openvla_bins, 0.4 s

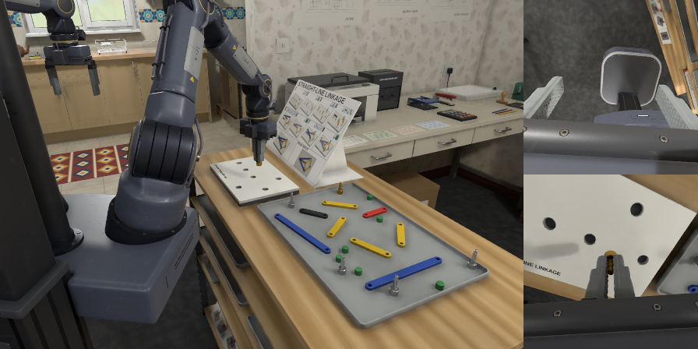R -9 -54 1131, 2 91 42, 79 24 -57, 7. L -530 -240 1028, 2 91 42, 99 4 -14, 110. Base. Camera 536, -2 -91 -42

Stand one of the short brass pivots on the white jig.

97 118 183 128 128 128 0 128 128 128 128 128 128 255 128 128 128
